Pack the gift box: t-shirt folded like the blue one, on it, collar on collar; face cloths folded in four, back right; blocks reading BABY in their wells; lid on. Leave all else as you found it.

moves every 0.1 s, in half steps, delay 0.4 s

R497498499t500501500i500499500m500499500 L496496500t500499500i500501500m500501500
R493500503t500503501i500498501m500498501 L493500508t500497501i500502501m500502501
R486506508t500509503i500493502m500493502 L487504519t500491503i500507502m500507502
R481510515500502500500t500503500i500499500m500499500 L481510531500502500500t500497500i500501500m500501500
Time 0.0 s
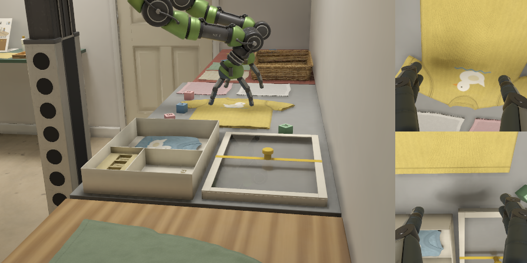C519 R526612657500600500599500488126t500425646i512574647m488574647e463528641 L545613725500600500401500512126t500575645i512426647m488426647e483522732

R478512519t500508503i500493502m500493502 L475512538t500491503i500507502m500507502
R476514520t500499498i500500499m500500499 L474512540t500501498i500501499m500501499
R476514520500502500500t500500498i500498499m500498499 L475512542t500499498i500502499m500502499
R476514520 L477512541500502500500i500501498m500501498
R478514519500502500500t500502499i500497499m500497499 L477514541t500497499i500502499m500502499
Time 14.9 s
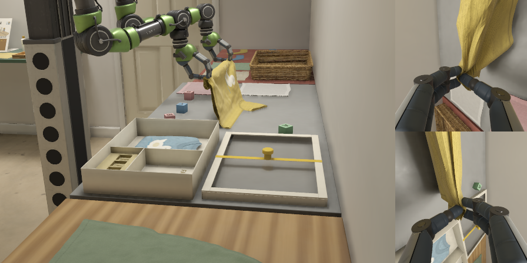C519 R504592679568571479568429479000t500494641i512508645m488508645e410550636 L532592768567571478432571521000t500506642i512493644m488493644e426550745

R477448504493514479500 L518446487491514480500
R474448510492516482500 L519446489491516480500
R473446512492516482500 L519446489492516482500
R473446512490516483500 L519446489492516482500
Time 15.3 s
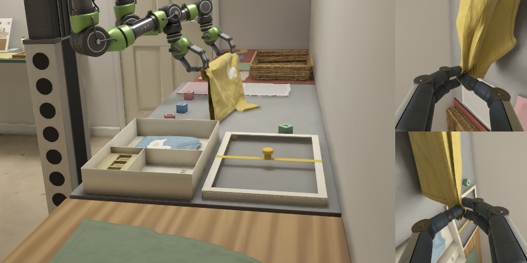C519 R502583679574561472557421479000t500494641i512508645m488508645e407551635 L535584766574561472443579521000t500506642i512493644m488493644e425550744

R473446512490516483500 L518446487490516483500
R472446511490516483500t500515492 L518446487490516483500
R473446512492516482500 L518444487490516483500
R473448512492516482500 L518444487490516483500
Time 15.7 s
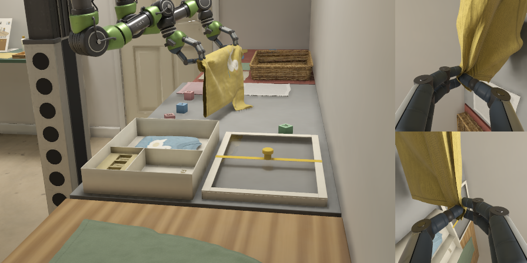C519 R498575680577552463547415478000t500494641i512508645m488508645e406551635 L538575764577552463453585522000t500506641i512493644m488493644e426550745

R473448512490516483500 L518446487490516483500
R472448511490516483500 L518446487492516482500
R472450511490516483500 L518448487492516482500
R479462507494512487500 L511462491
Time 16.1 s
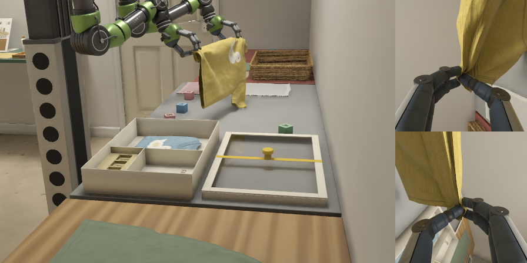C519 R495568682578544455539410479000t500494641i512508645m488508645e407551637 L541568763578544455461590521000t500506641i512493644m488493644e429550747

L506478495
R493490499498504496500 L501488497
hold
hold
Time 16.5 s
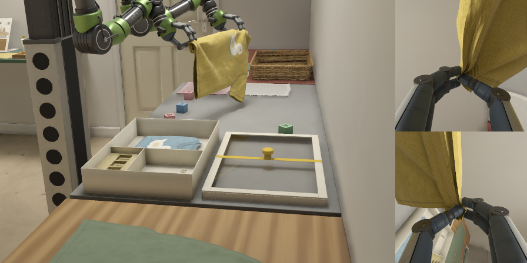C519 R491560684577534447529406481000t500495641i512508645m488508645e408550641 L544560761577534446472594519000t500506641i512493644m488493645e432549749

hold
hold
hold
hold
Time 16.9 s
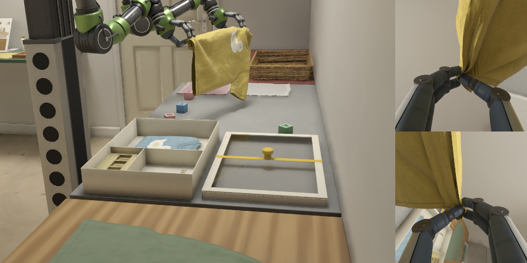C519 R490557684577531444525405482000t500495641i512508645m488508645e409550642 L545557760577531444475595519000t500506641i512493644m488493645e434549750

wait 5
R498510496501500502500 L498510496501500502500
R500522496502500504500 L500522496
R502534495504500505500 L502532495503500503500
R502538495504500505500 L504536494504500505500
R508536490504500505500 L508536490504500505500
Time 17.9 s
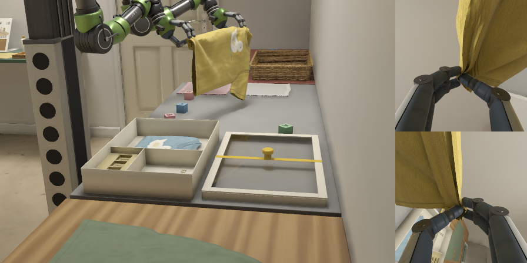C519 R490557685577531444525405482000t500495641i512508645m488508645e409550642 L545557760577531444475595519000t500506641i512493644m488493645e434549750

R515534484504500505500 L515534484504500505500
R521532479504500505500 L520530482504500505500
R523532478504500505500 L524530480505500506500
R524530476504500505500 L526528479
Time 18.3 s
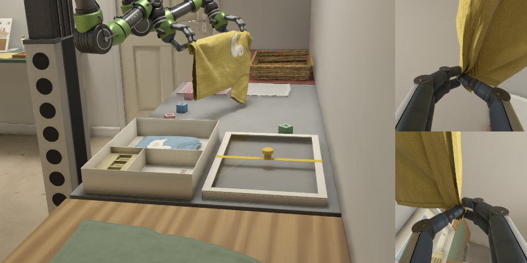C519 R490562684576533444527406480000t500495641i512508645m488508645e409550641 L546562759576533444473594520000t500506641i512493644m488493645e433549749

R525530478504500505500 L525530478504500505500
R525530478504500505500 L525530478504500505500
R525530478504500505500 L525528478504500505500
R525530478505500506500 L525528478504500505500
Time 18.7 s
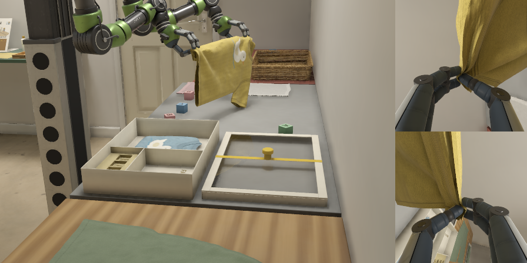C519 R494567682575537445529407478000t500495641i512508645m488508645e408550640 L549567757575537445470593522000t500506641i512493644m488493645e435548749

R525530478 L525528478504500505500
R525530478504500505500 L525530478504500505500
R525530478504500505500 L525530478504500505500
R524530476504500505500 L526530479505500506500
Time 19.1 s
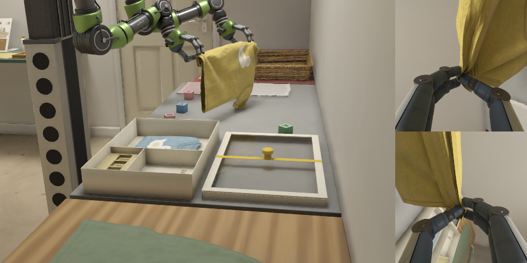C519 R498572678574540445532408476000t500495641i512508645m488508645e409550639 L554572754574540445468592524000t500506641i512493644m488493645e438548749

R524530476504500505500 L525530478
R525530478502500505500 L525528478504500505500
R525530478502500505500 L525528478504500505500
R525530478504500505500 L527526477504500505500
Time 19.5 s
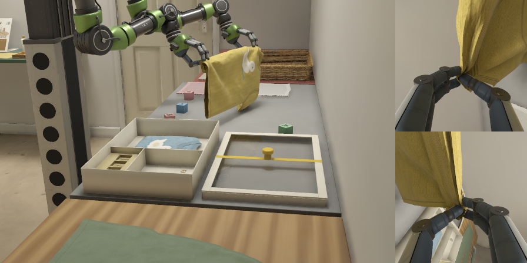C519 R502577675573543446534410474000t500495641i512508645m488508645e409550638 L558577751573543446466590526000t500506641i512493644m488493645e441547749

R525528478505500506500 L527528477505500506500
R527526477 L527526477
R527526477504500505500 L527526477504500505500
R526526475504500505500 L527524477504498505500
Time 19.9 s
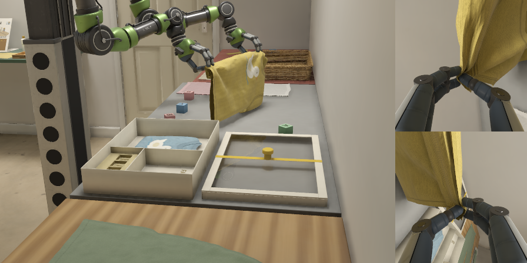C519 R507582672571546447537411473000t500495641i512508645m488508645e410550638 L562582747571546447463589528000t500506641i512493644m488493644e445546749

R526526475504500505500 L527524477504500505500
R526526475505500506500 L527524477505500506500
R525526478 L526524479
R519518483 L519516483
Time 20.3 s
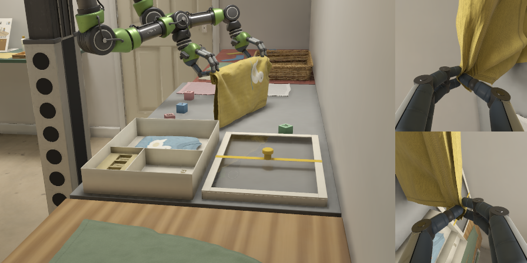C519 R511587669570549448539413471000t500495641i512508645m488508645e411550639 L567587744570549448461587529000t500506641i512493644m488493644e449544748

hold
hold
L497500499
hold
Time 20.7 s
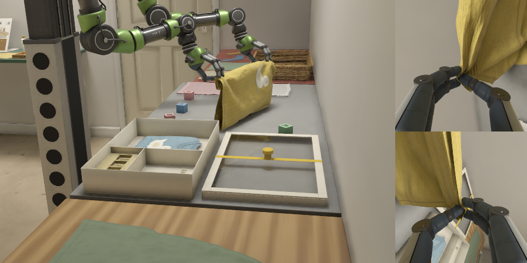C519 R515591665568552449542415469000t500495641i512508645m488508645e413550639 L571591741568552449458585531000t500506641i512493644m488493644e454542748

hold
hold
hold
hold
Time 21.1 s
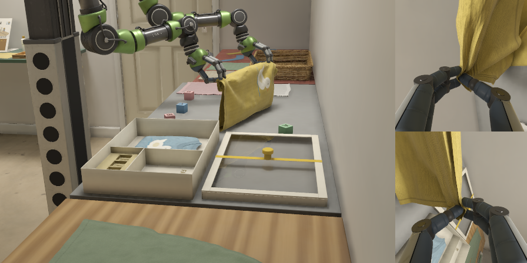C519 R516592665568553449542415469000t500495641i512508645m488508645e414550639 L572592740568553449458585531000t500506641i512493644m488493644e456541748

hold
hold
hold
hold
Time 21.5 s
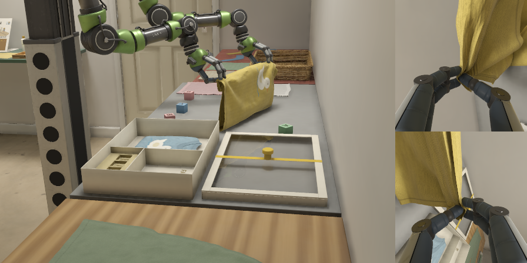C519 R516592665568553449542415469000t500495641i512508645m488508645e414550639 L572592740568553449458585531000t500506641i512493644m488493644e456541748

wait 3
R498500496 L499498498501500502500
R506508493501500502500 L506506493
R512516488503500503500 L512514488503500503500
R519524483504500505500 L519522483504500505500
R520528480504500505500 L522526481504500505500
R521530479504500505500 L522528481504500505500
R522528481504500505500 L520528482504500505500
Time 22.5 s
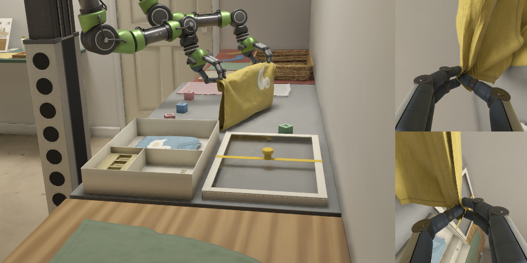C519 R516592665568553449542415469000t500495641i512508645m488508645e414550639 L572592740568553449458585532000t500506641i512493644m488493644e457541748

R522528481504500505500 L520526482504500505500
R520526482504500505500 L520526482504500505500
R513520485 L516518486
hold
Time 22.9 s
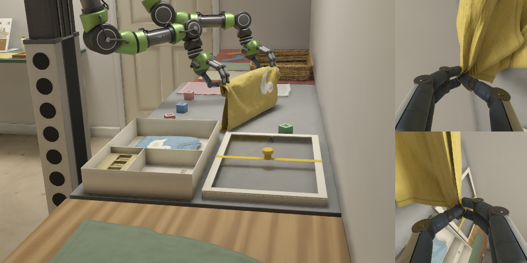C519 R520597662567555450544417467000t500495641i512508645m488508645e416549639 L575596737567556450455583533000t500506641i512493644m488493644e461539747

R500504496501498502500
hold
hold
hold
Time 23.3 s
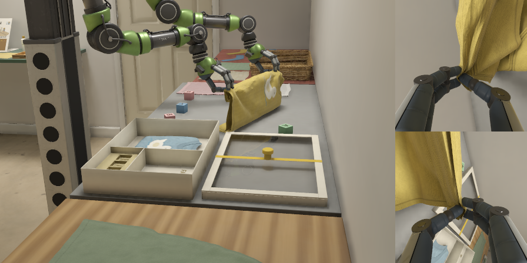C519 R523601660565558451546419465000t500495641i512508645m488508645e419549640 L579601735565558451453581535000t500506641i512493644m488493644e466536746

hold
R499498498
hold
hold
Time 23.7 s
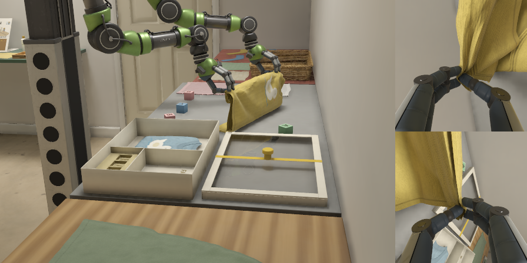C519 R524602659565559452547419465000t500495641i512508645m488508645e419549640 L579601735565559452453581535000t500506641i512493644m488493644e467535746

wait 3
R506498493 L506498493501500502500
R514500487501500502500 L514498487
R520500482 L520498482
R520500482503500503500 L520500482502500504500
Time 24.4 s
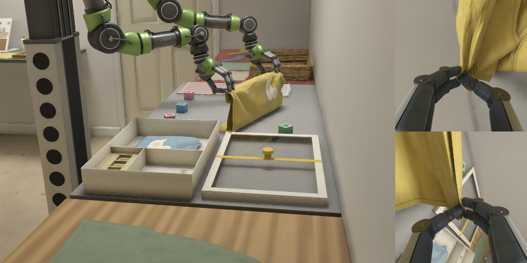C519 R524601659565559452548419465000t500495641i512508645m488508645e419549640 L579601735565559452453581535000t500506641i512493644m488493644e467535746

R507504490 L507502492
R492506501 L493502503
R477508513 L477506513503498501500
R471508518 L471508518
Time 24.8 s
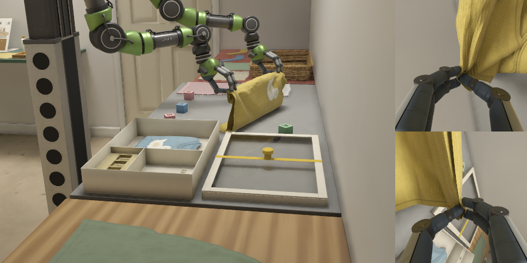C519 R526602658565559452548420465000t500495641i512508645m488508645e420549640 L582602733565559452452581535000t500506641i512493644m488493644e470534746

R469508519501500502500 L469508519
R471510518 L472508520
R471510518 L472510520501500502500
R471512518 L472510520
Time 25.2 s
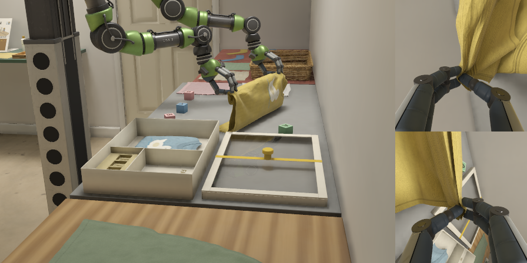C519 R526603658564560453549420464000t500495641i512508645m488508645e421549640 L581603733564561453451580536000t500506641i512493644m488493644e471533745

R471514518501502502500 L471512518
R471516518 L471514518501500502500
R471518518 L471516518
R471518518503500501500 L471518518503500501500
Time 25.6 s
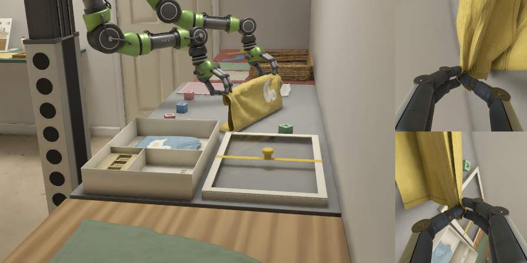C519 R522604661564561453549421464000t500495641i512508645m488508645e419549640 L577604736564561453451579536000t500506641i512493644m488493644e467536746

R471520518 L471518518
R473520517 L473518519503500501500
R473520517501500502500 L472520520
R473520517502500504500 L473520519501500502500
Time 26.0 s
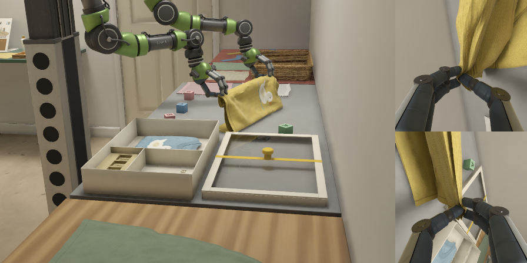C519 R517607664563562453550421464000t500495641i512508645m488508645e417549640 L573607739563562453450579536000t500506641i512493644m488493644e463538747

R473520517 L473518519501500502500
R471520518 L473518517
R471520518503500501500 L471518518503500501500
R470520516 L471520518503500501500
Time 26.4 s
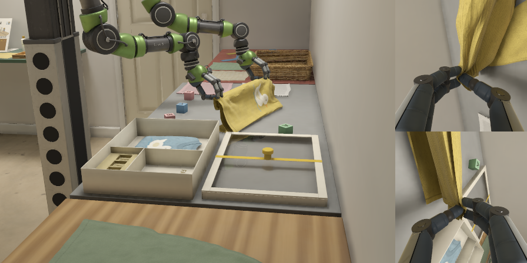C519 R513610667563562453550422463000t500495641i512508645m488508645e415550639 L569610742563563454449578537000t500506641i512493644m488493644e460539748

R474522514503500501500 L474520516503500503500
R475524513502500504500 L478522514
R480526514 L479526512502500504500
R481526511502500504500 L479528512502500504500
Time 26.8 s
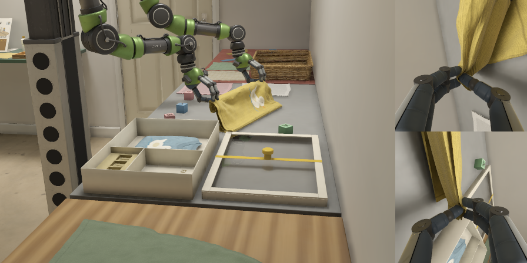C519 R509614670562564454551423462000t500495641i512508645m488508645e414550639 L565613745562564454449577538000t500506641i512493644m488493644e457541748

R479528512503500503500 L479528512502500504500
R479528512503500503500 L478528514503500503500
R477528513503500503500 L480526514503500503500
R479528512503500503500 L480526514503500503500
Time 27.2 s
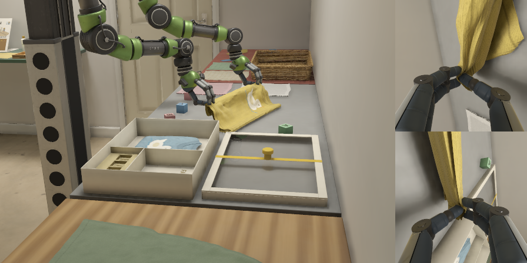C519 R506617672561565454552424462000t500495641i512508645m488508645e414550640 L562617748561565455448576539000t500506641i512493644m488493644e456541749

R479528512503500503500 L479526512
R481526511 L481526511503500503500
R486518508 L484518507
R491510504501500502500 L491510504
